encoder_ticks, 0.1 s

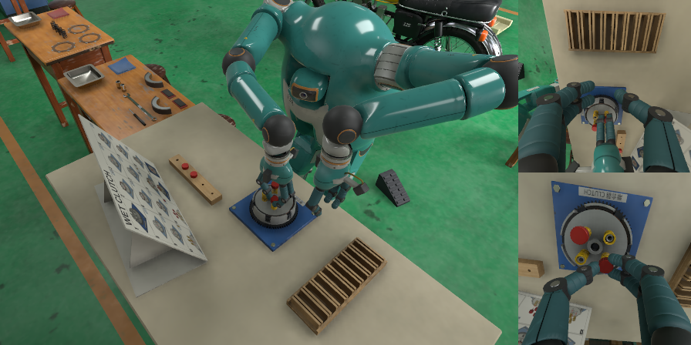R joints 106 -2 -69 51 84 -92 -27, 442 196 104, 0 -1 -100, -20 98 -1, 9, tips 0 -14 145, 12 13 146, -12 12 146. L joints 137 90 -123 110 -68 77 36, 428 347 205, -1 1 -100, 100 -1 -1, 27, tips 0 23 145, 12 -22 146, -12 -22 146. Torso joints 460. Base. Camera 882 630 848, -46 -52 -72, -76 65 1
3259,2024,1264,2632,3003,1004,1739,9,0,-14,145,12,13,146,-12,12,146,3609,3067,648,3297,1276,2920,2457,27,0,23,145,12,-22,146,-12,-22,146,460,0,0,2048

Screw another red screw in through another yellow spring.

3259,2025,1262,2641,3003,1006,2085,0,0,14,129,12,-8,136,-12,-9,135,3608,3067,648,3297,1276,2919,2457,28,0,24,145,12,-22,146,-12,-21,146,460,0,0,2048
